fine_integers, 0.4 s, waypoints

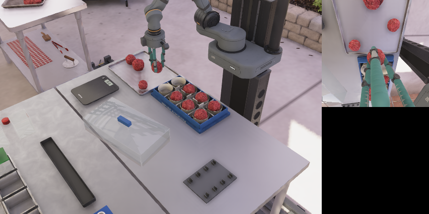R 379 -219 116, 0 0 -100, -75 -66 1, 48. Base. Camera 1223 944 1092, -44 -60 -66, -78 62 -5
37865,-21862,11632,28620,-12838,-50,4812,0,0,0

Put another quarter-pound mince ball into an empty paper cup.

41137,-12957,11632,28669,-12860,-79,4752,8,57,1
